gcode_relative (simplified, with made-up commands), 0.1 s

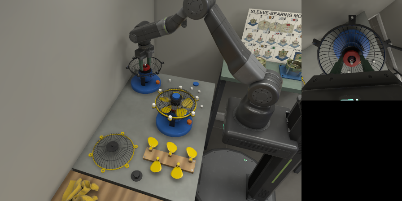R 659 -200 139, 0 -1 -100, -41 -91 1, 53. Base. Camera 287 779 862, 24 -68 -69, -95 -31 -2

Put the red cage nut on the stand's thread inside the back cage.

G91 G1 X-0.3 Y0.3 Z-1.4 A0.0 B0.0 C0.0 S43.1
